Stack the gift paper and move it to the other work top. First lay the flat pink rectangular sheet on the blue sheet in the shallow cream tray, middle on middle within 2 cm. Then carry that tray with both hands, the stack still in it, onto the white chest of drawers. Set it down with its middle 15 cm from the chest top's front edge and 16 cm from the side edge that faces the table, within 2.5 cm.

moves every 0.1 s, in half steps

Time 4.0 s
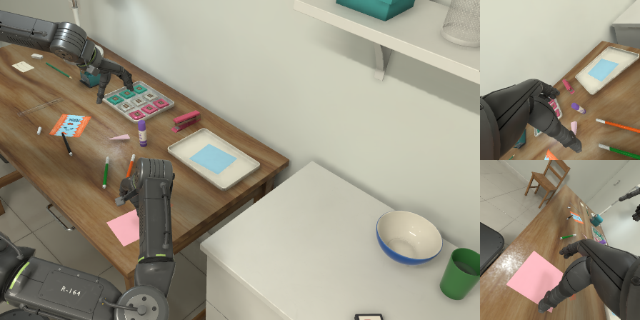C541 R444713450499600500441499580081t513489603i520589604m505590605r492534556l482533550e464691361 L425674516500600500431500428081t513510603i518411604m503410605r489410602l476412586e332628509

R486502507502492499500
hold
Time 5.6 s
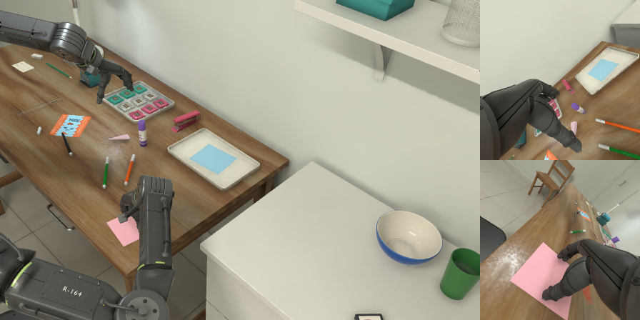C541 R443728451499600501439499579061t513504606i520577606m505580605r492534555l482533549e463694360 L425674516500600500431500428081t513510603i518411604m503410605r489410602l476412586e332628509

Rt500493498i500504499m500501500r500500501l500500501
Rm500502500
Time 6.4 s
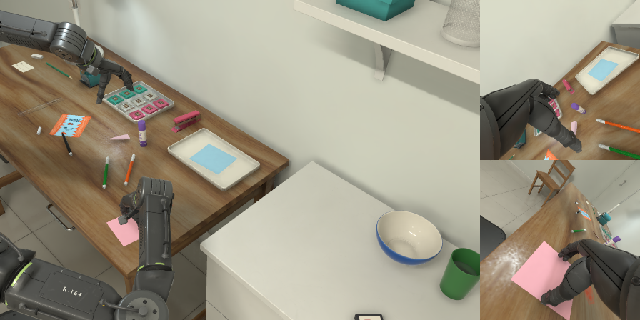C541 R443729451499600501439499579071t513497604i520581605m505581605r492534556l482533550e463695360 L425674516500600500431500428081t513510603i518411604m503410605r489410602l476412586e332628509

R498506500
R498506500
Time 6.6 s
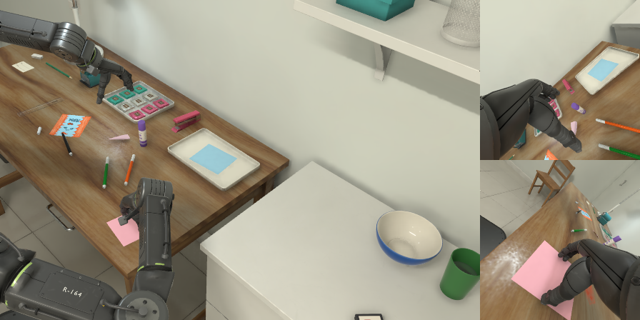C541 R443729451499600501439499579071t513497604i520581605m505581605r492534556l482533550e463695360 L425674516500600500431500428081t513510603i518411604m503410605r489410602l476412586e332628509

R498504500
R498504500
hold
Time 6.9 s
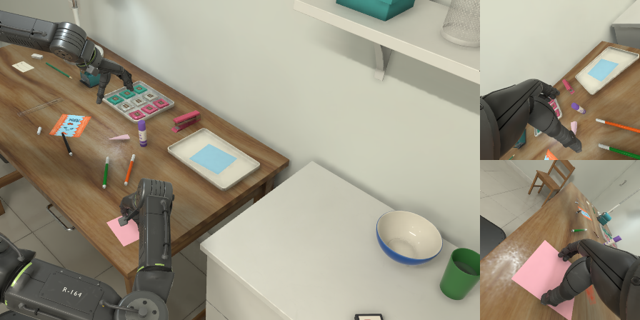C541 R443729451499600501439499579071t513497604i520581605m505581605r492534556l482533550e463695360 L425674516500600500431500428081t513510603i518411604m503410605r489410602l476412586e332628509

hold
Rt500506500i500494500m500495500
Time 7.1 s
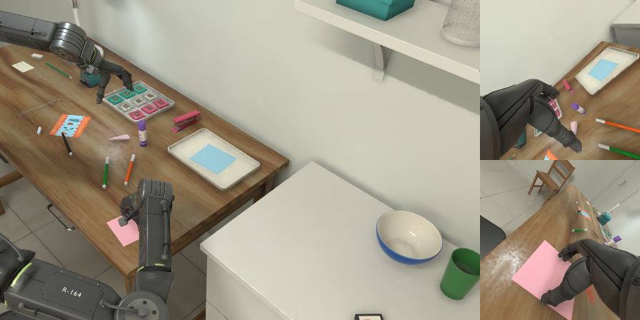C541 R443729451499600501439499579071t513497604i520581605m505581605r492534556l482533550e463695360 L425674516500600500431500428081t513510603i518411604m503410605r489410602l476412586e332628509

hold
Rt500506500i500494500m500494500
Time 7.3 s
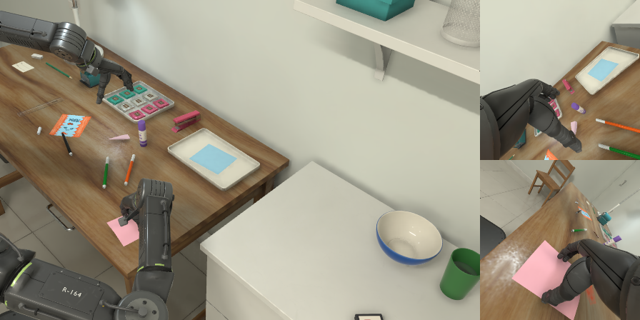C541 R443729451499600501439499579065t513500604i520576605m505579605r492534556l482533550e463695360 L425674516500600500431500428081t513510603i518411604m503410605r489410602l476412586e332629509

Rt500507500i500496500m500494500
Rm500494500
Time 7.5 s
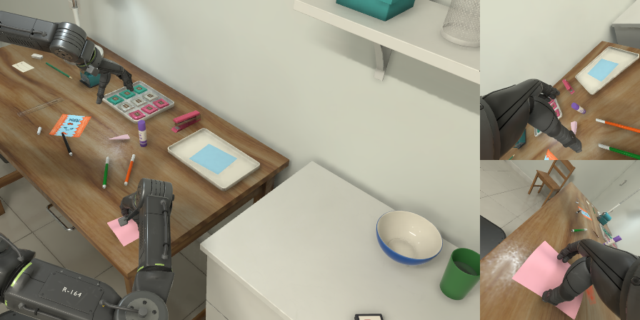C541 R443729451499600501439499579061t512501604i520574605m505576605r492534556l482533550e463695360 L425674516500600500431500428081t513510603i518411604m503410605r489410602l476412586e332629509

R498504500t500504501m500499501
Rt500509501i500496501m500497501r500500499l500500499
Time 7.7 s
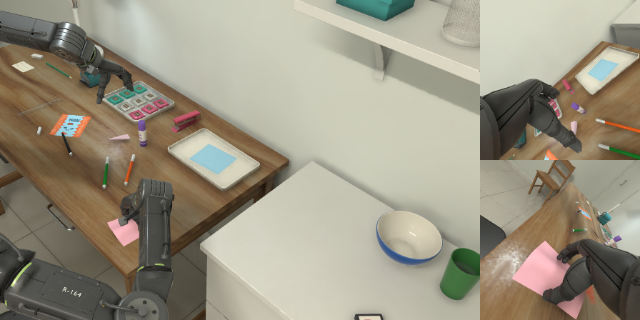C541 R443729451500600501439499579059t512502604i520573605m505575605r492534556l482533550e463695360 L425674516500600500431500428081t513510603i518411604m503410605r489410602l476412586e332629509

Rt500510500i500495500m500496500r500500497l501500498
hold
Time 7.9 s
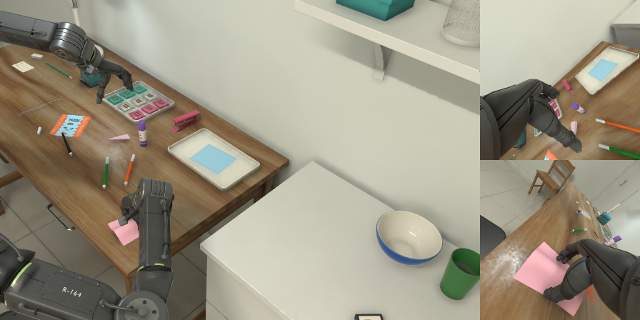C541 R443729451500600501439499579054t512505604i520570605m505573605r492534554l482533549e463695360 L425674516500600500431500428081t513510603i518411604m503410605r489410602l476412586e332629509

Rl501500498
Rt501508500i500497500m500498500r500500498l500500498
Rt501506500r500500498l500500498
Rt501505500r500501498
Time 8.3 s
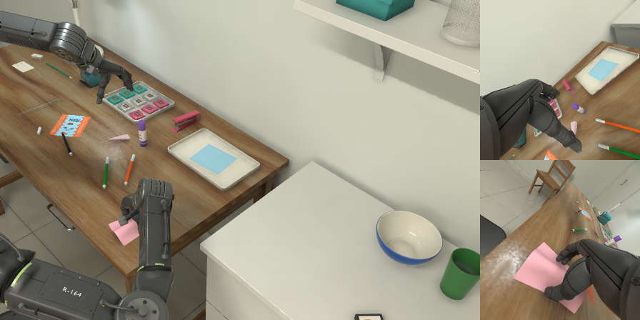C541 R443729451500600501439499580049t512507604i520568605m505571605r492534551l482533547e463695360 L425674516500600500431500428081t513510603i518411604m503410605r489410602l476412586e332629509

Rt500504500r500501500
Rt500505500i500498500m500499500l500500501
R498502500t500507500i500497500m500498500l500501500
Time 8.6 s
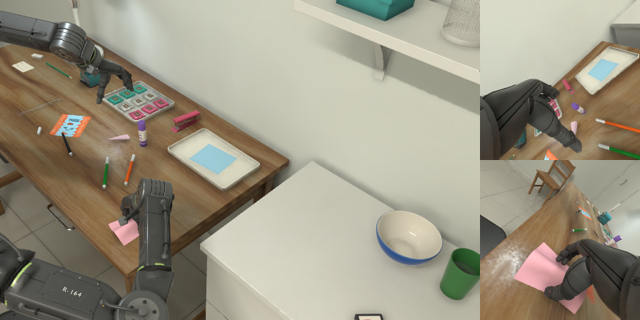C541 R443729451500600501439499579049t512507604i520568605m505570605r492535552l482533547e463695360 L425674516500600500431500428081t513510603i518411604m503410605r489410602l476412586e332629509

R498498500
R498496500i500497500r500500499
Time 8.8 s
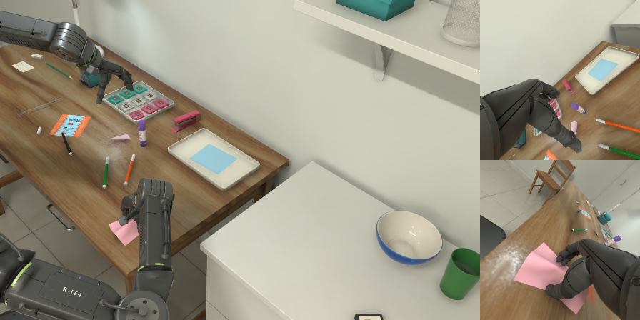C541 R443729451499600501439499579043t512512604i520566605m505569605r492535552l482534546e463695360 L425675516500600500431500428081t513510603i518411604m503410605r489410602l476412586e332629509

Rt501506500i500497500m500498500l500500499
R496494499i500497500m500497500
